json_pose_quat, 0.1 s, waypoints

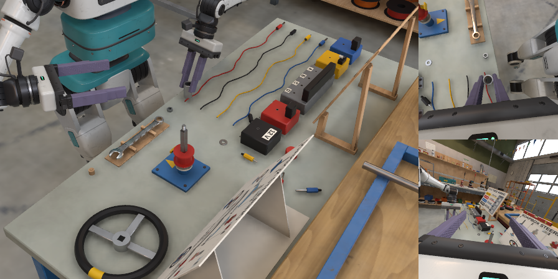R 436 -285 315, 38 92 -9, 92 -37 12, 128. L 323 73 45, 4 -42 -91, -100 -9 0, 26. Base. Camera 1226 -820 997, -49 54 -68, 72 69 3
{"right": {"position": [0.436, -0.285, 0.315], "rotation": [0.344, -0.587, -0.446, -0.582], "gripper": 0.128}, "left": {"position": [0.323, 0.073, 0.045], "rotation": [0.146, 0.722, -0.658, 0.158], "gripper": 0.026}, "base": [0.000, 0.000, 0.000]}

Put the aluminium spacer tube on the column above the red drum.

{"right": {"position": [0.465, -0.306, 0.279], "rotation": [0.323, -0.624, -0.443, -0.557], "gripper": 0.088}, "left": {"position": [0.342, 0.056, 0.096], "rotation": [0.148, 0.720, -0.660, 0.157], "gripper": 0.000}}
